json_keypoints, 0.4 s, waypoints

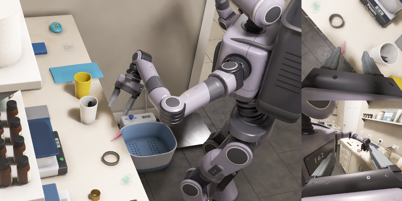R 303 -112 391, -19 98 -7, 92 21 33, 94. L 403 451 114, 10 57 -81, 99 -8 7, 58. Camera -231 1797 1374, 27 -73 -63, -89 -44 12
{"right": {"points": [325.9, -229.4, 399.0, 250.3, -123.6, 371.7, 355.2, -100.2, 409.7]}, "left": {"points": [390.7, 382.4, 212.0, 441.9, 447.9, 117.0, 364.0, 454.5, 111.9]}}

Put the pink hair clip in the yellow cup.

{"left": {"points": [359.7, 352.8, 158.8, 415.3, 440.4, 86.8, 338.1, 453.7, 86.0]}}
